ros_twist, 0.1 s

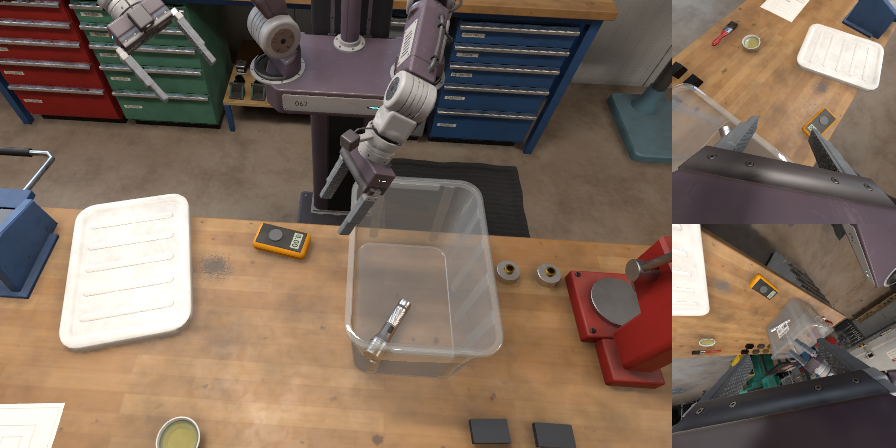R 363 -310 427, 40 66 -63, -75 64 19, 110. L 564 0 290, 26 -42 -87, -91 -42 -7, 87. Camera 1078 18 993, -57 -2 -82, -6 100 2

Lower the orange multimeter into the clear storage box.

right_twist: {linear: {x: 0.000, y: 0.000, z: 0.000}, angular: {x: 0.00, y: 0.00, z: 0.00}}
right_gripper: {position: 0.110}
left_twist: {linear: {x: -0.110, y: -0.189, z: -0.184}, angular: {x: 0.21, y: 0.11, z: -0.77}}
left_gripper: {position: 0.094}
